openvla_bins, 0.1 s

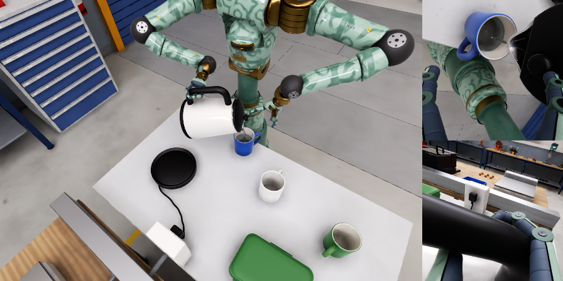R -63 -142 799, -28 80 -52, -94 -33 1, 0, tips 0 4 90, 0 7 94. L 174 -72 831, -34 48 81, -90 -41 -14, 83, tips 0 50 96, 0 -50 97. Camera 823, -7 -60 -79

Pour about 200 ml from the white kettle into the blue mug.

125 129 132 126 134 124 0 128 128 128 128 128 128 128 128 128 128 128 128 253 128 128 128 128 128 128
